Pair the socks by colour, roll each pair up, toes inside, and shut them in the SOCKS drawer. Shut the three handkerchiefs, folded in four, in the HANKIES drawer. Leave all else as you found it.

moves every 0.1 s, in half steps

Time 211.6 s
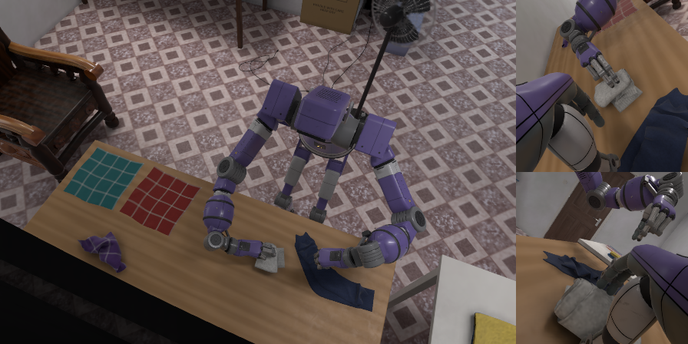C559 R516836359552585493584447489063t515508625i524586625m506586625r490540566e482796431 L570805341500600499598500482024t515481624i515426625m507457574r490460566e646788374

R502502499t500508500i500491500m500491500
Rt500511500i500487500m500488500
R502502499t500511500i500488500m500488500
R502502499t500510500i499488500m500487500
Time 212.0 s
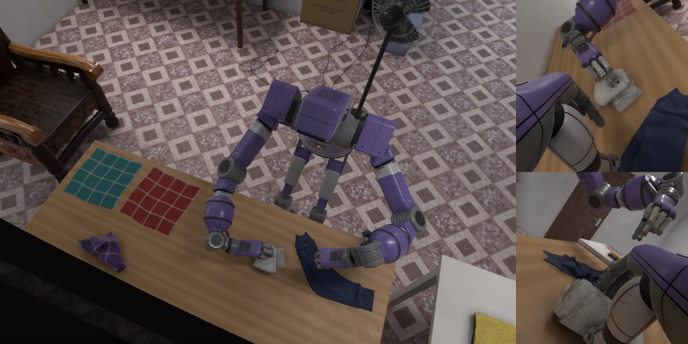C559 R516836358552585493584447489039t515519625i524572625m506573626r490540566e483796431 L570805341500600499598500482024t515481624i515426625m507457574r490460566e646788374

R502504499t500510500i499488500m500487500
Rt500511500i500495500m500494500
R500504500t500505500i500495500m500495500
R502504499t500506499m500497499
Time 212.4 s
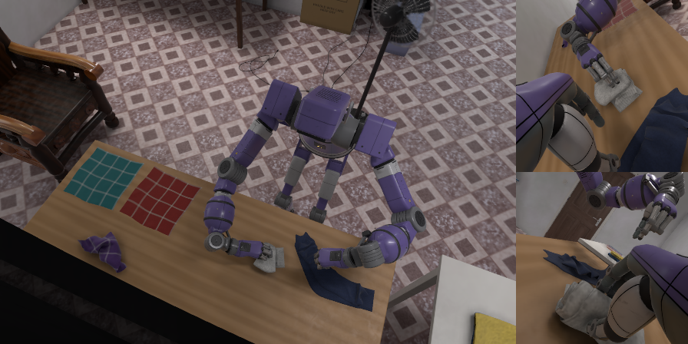C559 R516837358552585493584447489022t515527625i524565626m506564626r490540566e483796430 L570805341500600499598500482024t515481624i515426625m507457574r490460566e646788374

Rm500496498
R502504499t501510498i499494499m500494498r500500498
Rt501510497i499494498m500494498r500500497
R503504501r500500497
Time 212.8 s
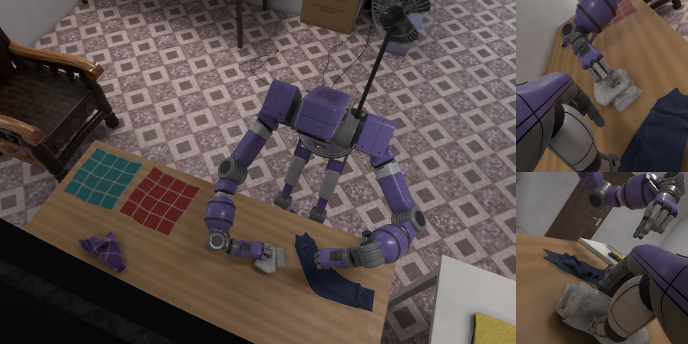C559 R517837358552585493584447489016t515531624i524562626m507561625r490540563e484796430 L570805341500600499598500482024t515481624i515426625m507457574r490460566e646788374

Rt501508498i499495498r500500497
R502504499m499495498r500500497
hold
R502504499r500501497
hold
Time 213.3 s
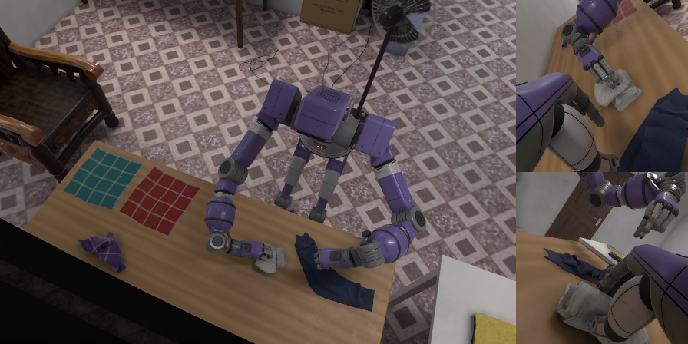C559 R517838358552585493584447489016t515531624i523562625m506561625r490541559e484796430 L570805341500600499598500482024t515481624i515426625m507457574r490460566e646788374

Rr500501497
Ri500495499r500501498
hold
Rr500501499
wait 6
R500500500501500506500
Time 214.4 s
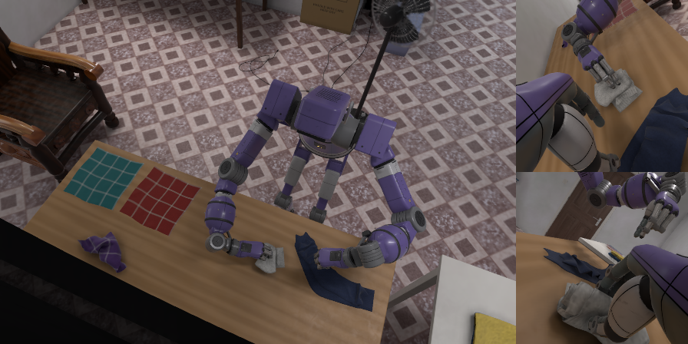C559 R517838358552585493585448489016t515531624i524562626m506561625r490543556e484796430 L570805341500600499598500482024t515481624i515426625m507457574r490460566e646788374

R498496501501500511500
R495494503503500516500
R494492501503500521500
R496490500503500525500
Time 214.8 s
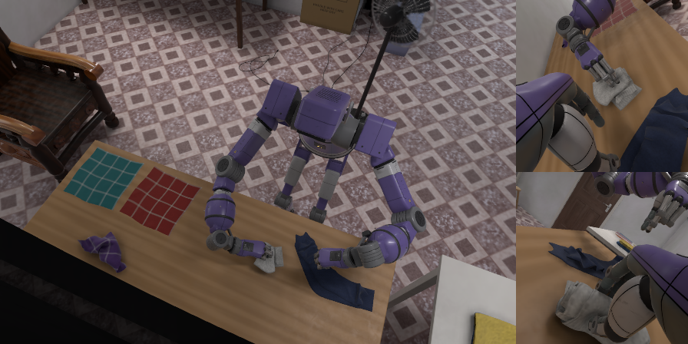C559 R516836359539592495591460488016t515531624i524562625m506561625r490543556e481795432 L570805341500600499598500482024t515481624i515426625m507457574r490460566e646788374

R498488501504500527500i499496499r500500501
R500488500502500528500t501507498m500496499
R502490499502500528500
R506490499502498528500t501506499
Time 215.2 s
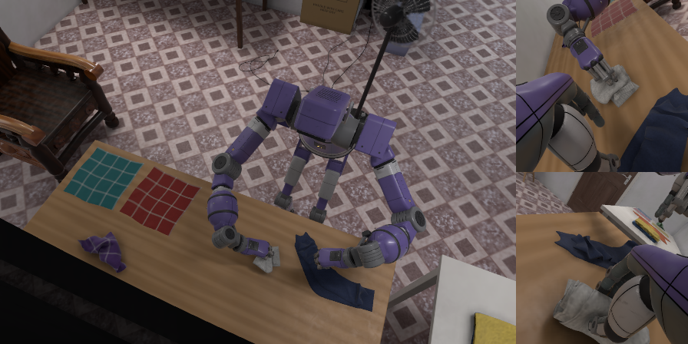C559 R515834359519598497597480488016t515530624i524561625m506560625r490543557e478791432 L570805341500600499598500482024t515481624i515426625m507457574r490460566e646788374

R508490498504498527500r500499501
R510490498505498529500i500497499e498470486
R513492498503498530500m500497499r500499502
R513492498502498528500t501505499
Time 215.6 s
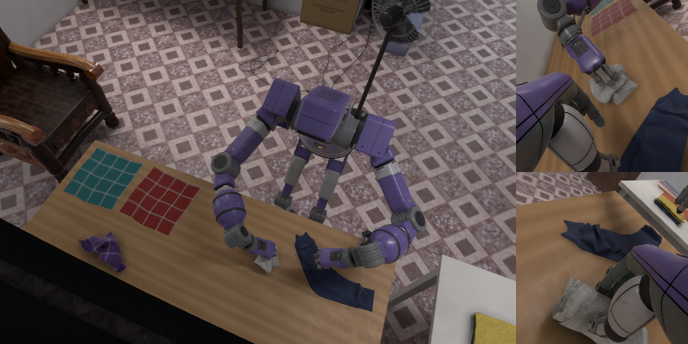C559 R517833358497600500599503489016t515530625i524561625m506560625r490542558e477785429 L570805341500600499598500482024t515481624i515426625m507457574r490460566e646788374

R513494498504498527500t501504499i500498500m500498500r500500502
R513496498504498527500i500499500r500500503
R514498498503496530500r500499503
R515500499502498528500t500504499
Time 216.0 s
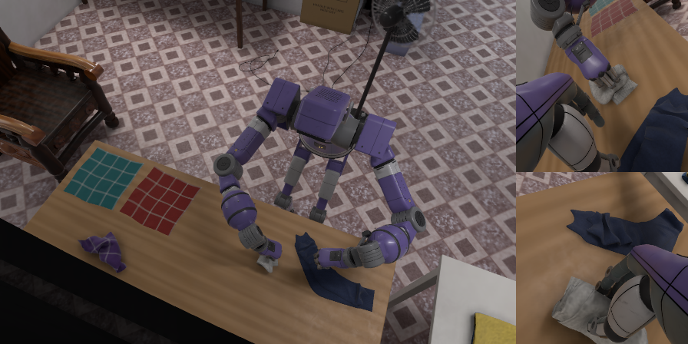C559 R519832358476597502597524491017t515529625i524562626m506560626r490541562e480781424 L570805341500600499598500482024t515481624i515426625m507457574r490460566e646788374

R515500499502498528500r500499502
R515502499503498530500
R517502499502498528500t500503499r500500502
R519504498502498528500m500499499
